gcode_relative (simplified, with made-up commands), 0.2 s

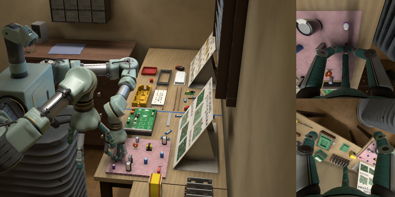R 386 -320 318, 0 0 -100, 0 100 0, 142, tips 0 -82 147, 71 41 147, -71 41 147. L 387 54 19, 1 0 -100, -87 -49 0, 16, tips 0 16 146, 14 -8 146, -13 -8 146. Base. Camera 708 -1236 984, -12 88 -46, 99 14 0

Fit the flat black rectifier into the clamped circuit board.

T2 G91 G1 X0.0 Y0.0 Z0.0 A0.0 B0.0 C0.0 S6.5
T2 M100 (thumb) 0.0 -5.7 0.3
T2 M100 (index) -4.1 1.6 0.4
T2 M100 (middle) 4.5 1.9 0.4
